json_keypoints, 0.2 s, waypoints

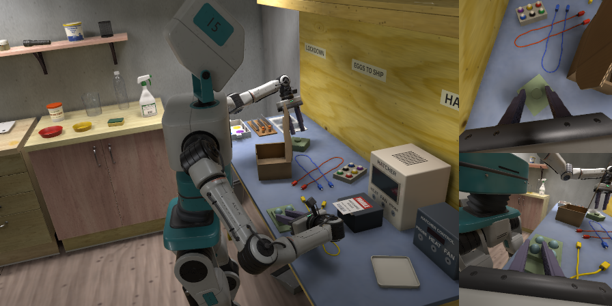R 307 -78 38, -46 82 -32, 87 49 0, 32. L 489 563 93, 21 -37 -91, -87 -49 0, 52. Base. Camera 141 -1241 859, 0 90 -43, 99 -4 -9
{"right": {"points": [362.8, -176.7, 77.0, 284.6, -90.3, 38.3, 329.5, -65.1, 38.2]}, "left": {"points": [464.2, 607.6, 202.0, 457.6, 545.6, 93.4, 520.1, 580.7, 93.3]}, "base": [0.0, 0.0, 0.000]}

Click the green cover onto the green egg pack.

{"right": {"points": [373.9, -183.0, 109.9, 292.3, -98.6, 71.0, 344.2, -69.5, 71.0]}, "left": {"points": [464.1, 606.5, 173.4, 458.4, 544.0, 65.0, 520.7, 579.4, 65.0]}, "base": [-0.2, -0.1, 0.000]}
